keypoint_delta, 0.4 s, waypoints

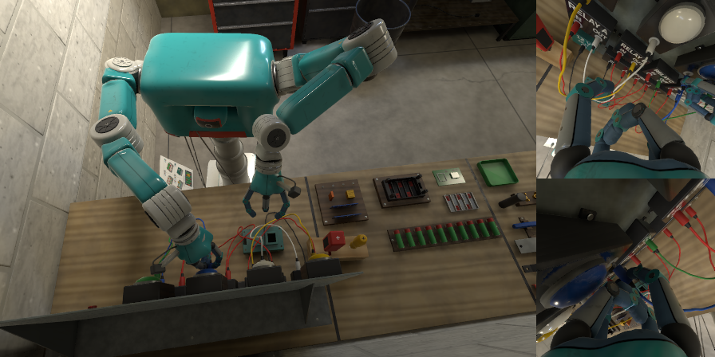R -134 697 88, 25 89 -39, 0 40 92, 0, tips 0 22 80, 12 0 123, 0 -7 98, -10 0 122. L 1 669 210, -5 80 -60, -7 -60 -79, 0, tips 0 -22 80, 30 0 124, 0 8 99, -30 0 123. Base. Camera 1860, 1 91 42, 100 -1 0

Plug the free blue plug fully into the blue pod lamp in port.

R500501499500498497500498497t500502505i484500490m500491489r511500495 L500500500t500499505i500500500m500509489r500500500 B500500500
